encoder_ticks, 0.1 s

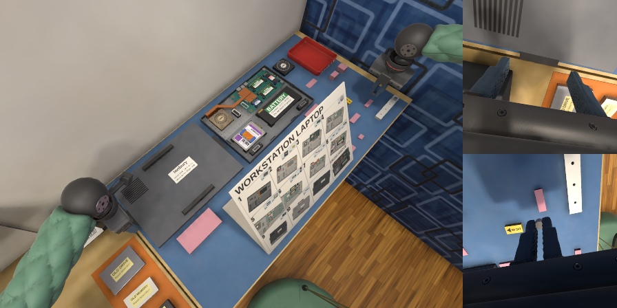R joints 97 103 -119 110 81 -69 99, 460 -743 81, 0 0 -100, -100 0 0, 9. L joints 60 38 -76 104 66 -90 -27, 729 115 67, 0 0 -100, -100 0 0, 80. Torso joints 797. Base. Camera 401 -6 793, 31 -29 -90, -71 -70 -2
3150,3215,691,3295,2964,1265,3177,9,2736,2481,1180,3231,2801,1025,1741,80,797,0,0,2048

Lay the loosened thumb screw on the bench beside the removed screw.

3157,3267,690,3287,2960,1259,3119,0,2735,2481,1179,3229,2799,1026,1740,80,799,0,0,2048
